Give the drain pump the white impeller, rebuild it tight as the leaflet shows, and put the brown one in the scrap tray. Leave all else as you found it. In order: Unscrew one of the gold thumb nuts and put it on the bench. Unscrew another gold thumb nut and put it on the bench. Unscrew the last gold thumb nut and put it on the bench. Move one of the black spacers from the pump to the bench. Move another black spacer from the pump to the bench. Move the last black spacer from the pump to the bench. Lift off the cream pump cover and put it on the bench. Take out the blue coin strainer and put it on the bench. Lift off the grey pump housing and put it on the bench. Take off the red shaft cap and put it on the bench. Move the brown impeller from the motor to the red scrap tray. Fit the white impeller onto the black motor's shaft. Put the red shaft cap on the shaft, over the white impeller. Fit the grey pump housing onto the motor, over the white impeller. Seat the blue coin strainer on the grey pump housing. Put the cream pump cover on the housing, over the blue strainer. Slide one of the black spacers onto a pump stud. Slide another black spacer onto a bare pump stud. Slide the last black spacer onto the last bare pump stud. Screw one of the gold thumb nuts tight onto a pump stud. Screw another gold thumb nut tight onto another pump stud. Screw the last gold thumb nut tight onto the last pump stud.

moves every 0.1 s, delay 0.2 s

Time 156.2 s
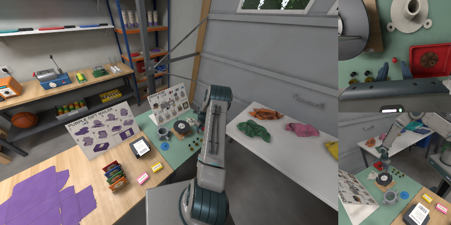C543 R564700407501600500577499563034e550574353

R499516500
R500513500
R500507500
hold
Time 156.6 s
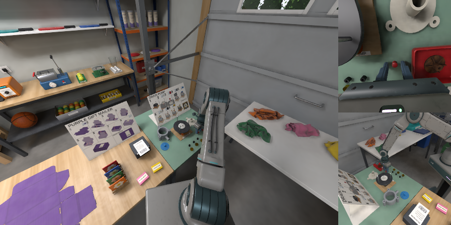C543 R564707407501600500577499563034e551578355

hold
R500499500500500500466
hold
hold
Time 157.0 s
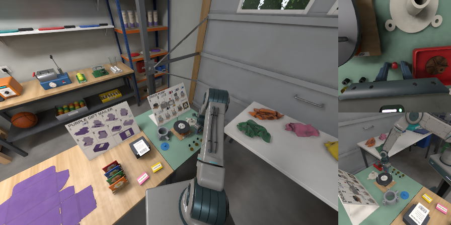C543 R564708408501600500577499563034e551580356

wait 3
R500496500
R500490500
R499475500
R498461500
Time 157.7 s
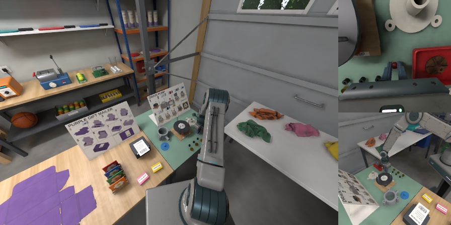C543 R564707408501600500577499563015e551579356

R494450501
R491448501
R485448502
R481449503
